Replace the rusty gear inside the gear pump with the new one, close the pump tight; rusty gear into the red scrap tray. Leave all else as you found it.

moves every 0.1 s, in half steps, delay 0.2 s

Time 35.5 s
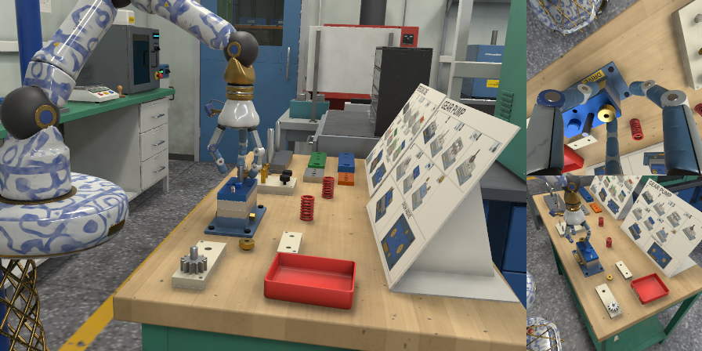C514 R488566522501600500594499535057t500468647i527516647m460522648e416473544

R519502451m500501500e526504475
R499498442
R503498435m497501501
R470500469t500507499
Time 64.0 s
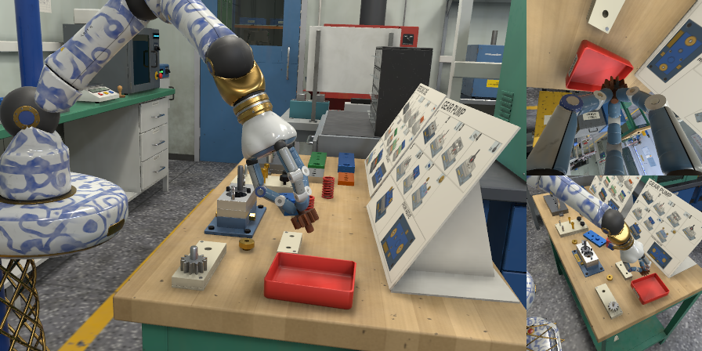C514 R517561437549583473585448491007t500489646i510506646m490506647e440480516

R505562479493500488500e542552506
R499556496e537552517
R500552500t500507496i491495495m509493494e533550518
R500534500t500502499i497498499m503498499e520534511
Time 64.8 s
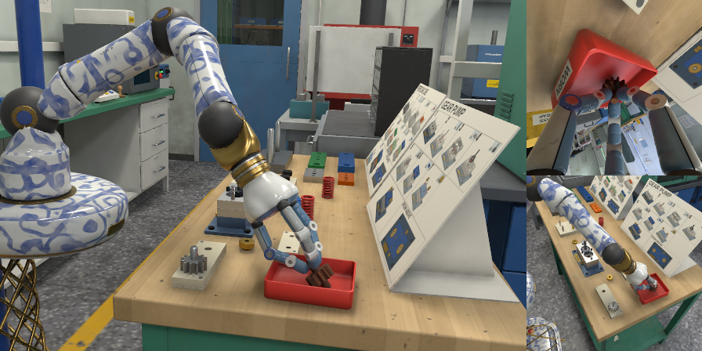C514 R521579429558575468578438496010t500487647i511506647m489507647e453497514

Rt500494500i505503500m495503500
Rt500493500i506504500m494503499
Ri505503500
hold
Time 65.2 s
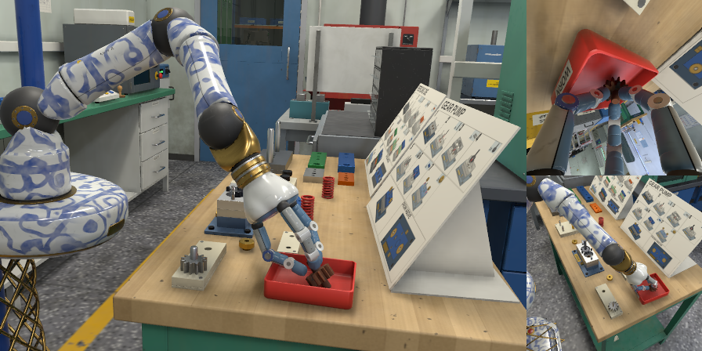C514 R521579428558575468578438495017t500483647i515508646m486508647e454497514

hold
hold
R490476506
R481454510
R473438512505502505500
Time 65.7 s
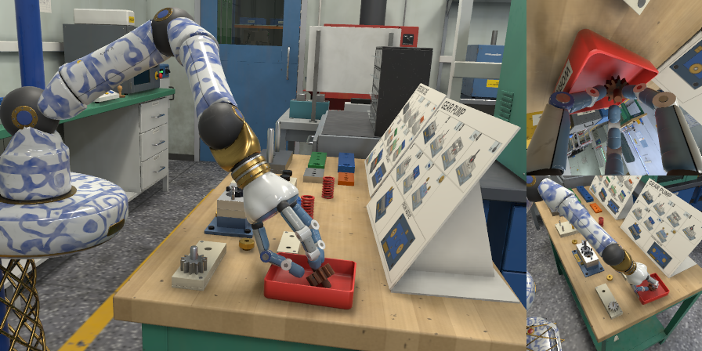C514 R521579428558575468578438496026t500479647i518510646m482510646e454497514

R466438506511506513500t500501500i499500500
R452452503515510522500
R436470502520512527500i499500500
R428486502523512532500m501500500
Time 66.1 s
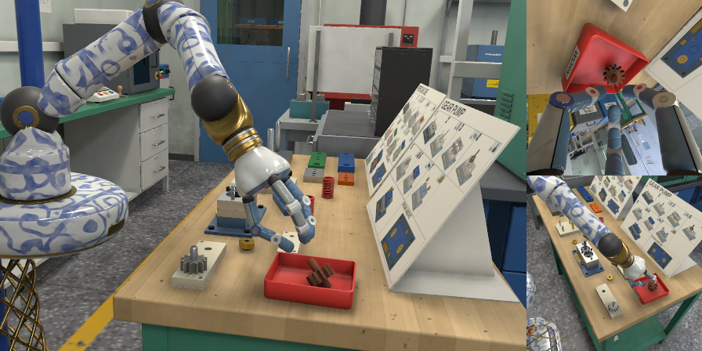C514 R516569430555578469580441492026t500479647i518511646m482510646e448489517

R424492499523512532500i500499500
R422496500523514532500
R424500501523514532500t500501500i499499500
R424504501525512533500t500503499i496498499m503498499
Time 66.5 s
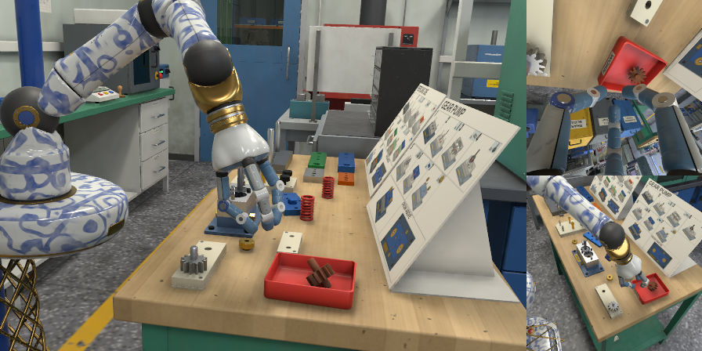C514 R501565431535591478589460478024t500480647i517510646m483510646e447488516

R426510499525512533500t500501500i499500500m500499500
R433518499524512530500t500499500
R445526500520512527500
R467520501512508517500t500499500
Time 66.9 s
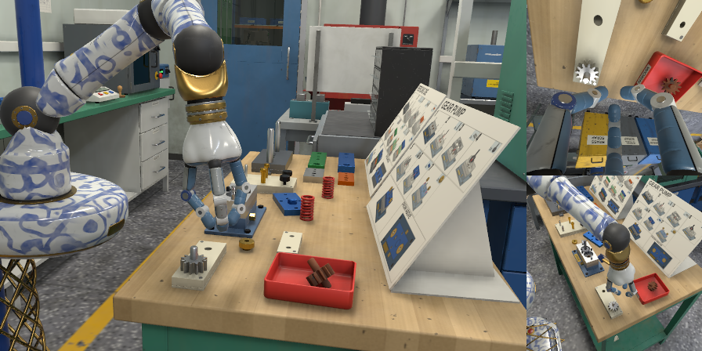C514 R485566431513599491592484465020t500482646i515509646m484509646e449489511

hold
R498500501501500502500
hold
R500502498
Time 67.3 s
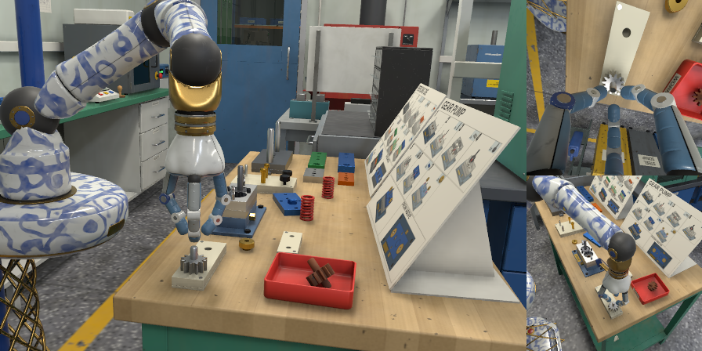C514 R477569431501600500591499459022t500480646i516509646m483509646e451492507

R499516498
R497530497
R499536498
R498532500
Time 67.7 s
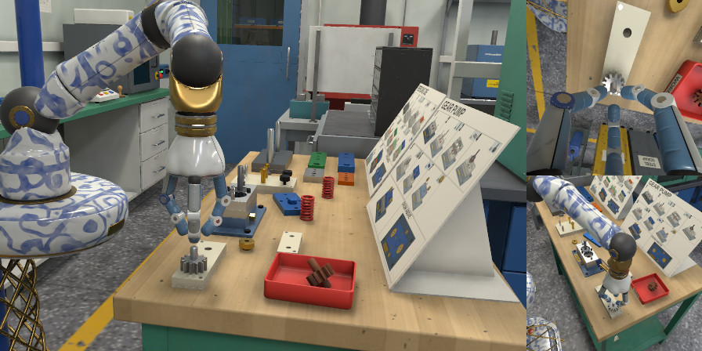C514 R477571431500600500591500459022t500480646i516509646m483509646e452493506

R498522500
hold
hold
Rt500502500i498499500m501500500
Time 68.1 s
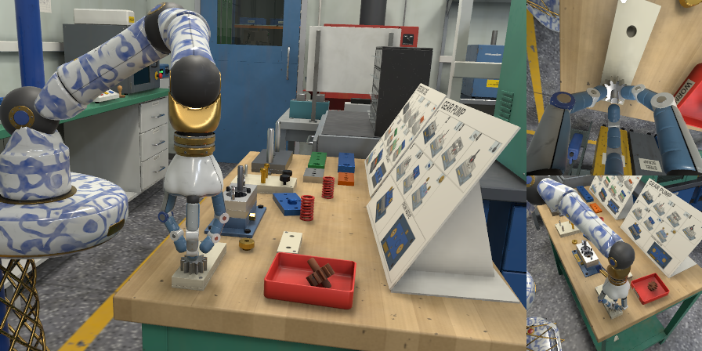C514 R476577431500600500591500459022t500480646i516509646m483509646e453495506

Rt500504500i496498500m503499500
Rt500504500
Rt500504500i496498500m503498500
Rt500504500i496497500m503498500
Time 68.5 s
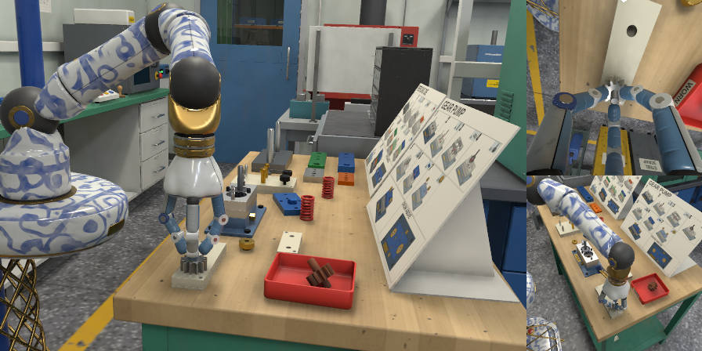C514 R476577431500600500591500459018t500483646i514508646m485509646e453495506

Rt500504500i496497500m503498500
Rt500504500i501500500m504498500
Rt500499500i501500500
R500500500m504498500
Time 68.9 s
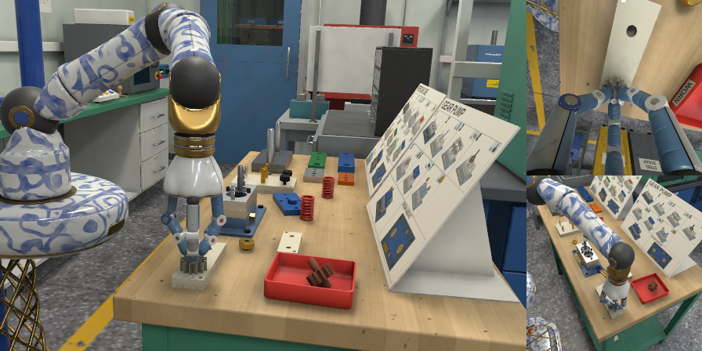C514 R477577431500600500591500459010t500487647i511507647m488507646e453495506

Rt500504498i494496497m503498498
Rt500509497i490494495m507496496
Rt500508497
Rt500507497i490495495m507496495
R500496500m508496495
R500480500i490494495
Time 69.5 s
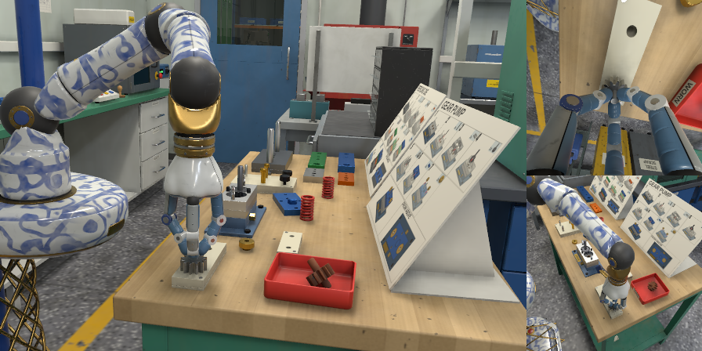C514 R476577431500600500591500459007t500488647i511506647m490506646e453495506

R501462502t500507497
R505444515502496500500t500508496m508495495
R506432534502492500500i489493494m509495495
R512432562500490500500t500509495i488492493m510494494
